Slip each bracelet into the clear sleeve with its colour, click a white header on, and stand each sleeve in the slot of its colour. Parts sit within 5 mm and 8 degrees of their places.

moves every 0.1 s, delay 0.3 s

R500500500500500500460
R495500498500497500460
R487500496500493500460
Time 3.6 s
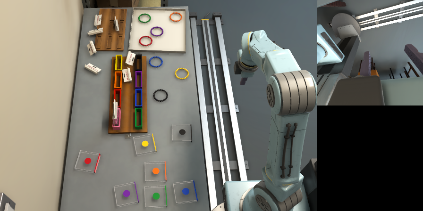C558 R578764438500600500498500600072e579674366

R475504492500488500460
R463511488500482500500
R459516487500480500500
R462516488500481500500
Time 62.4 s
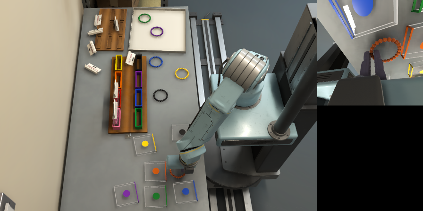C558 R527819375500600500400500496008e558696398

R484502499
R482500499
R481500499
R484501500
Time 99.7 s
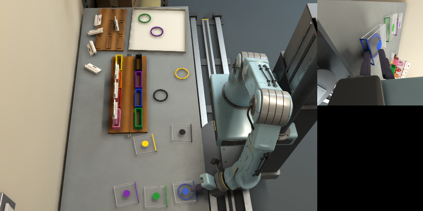C558 R532819355418557491443418494018e578710378

R499501500500500500482
hold
R500501500
hold
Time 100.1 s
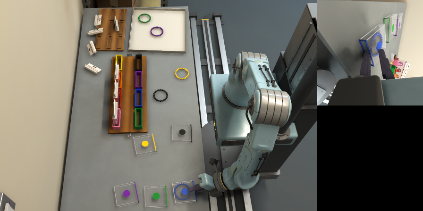C558 R532819355418557490443418494016e578710378

hold
hold
hold
hold
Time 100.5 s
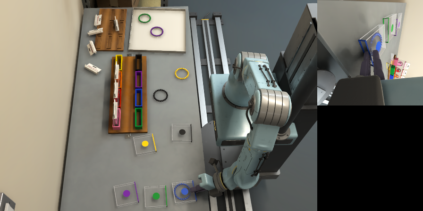C558 R532819355418556490444417494006e578711378

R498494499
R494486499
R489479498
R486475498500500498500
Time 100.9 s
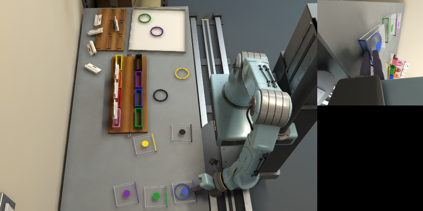C558 R531818355418556491444417494005e578710378

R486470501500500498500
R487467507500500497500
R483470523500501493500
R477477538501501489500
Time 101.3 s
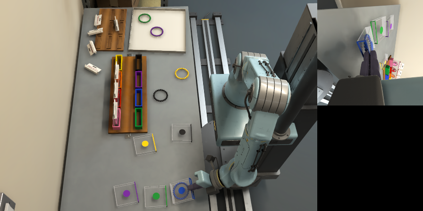C558 R526807354419558490443418493002e576701386

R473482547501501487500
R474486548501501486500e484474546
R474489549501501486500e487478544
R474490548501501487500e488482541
